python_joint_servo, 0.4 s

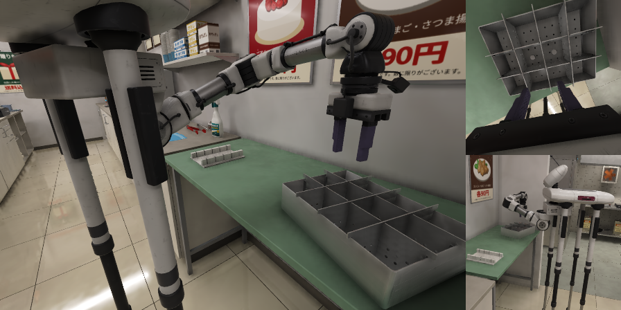R joints 20 112 82 97 -113 -95 -81, 393 -475 221, 0 0 -100, -62 -78 0, 55. Torso joints 632. Base. Camera -109 -502 376, 79 52 -33, 54 -84 -4
arm.servo_j([0.351, 1.953, 1.433, 1.685, -1.971, -1.656, -1.407])
arm.gripper.move(0.055)
torso.move(0.632)
base.move(0.000, 0.000, 0.000)

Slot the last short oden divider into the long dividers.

arm.servo_j([0.384, 1.975, 1.418, 1.667, -1.990, -1.673, -1.431])
arm.gripper.move(0.110)
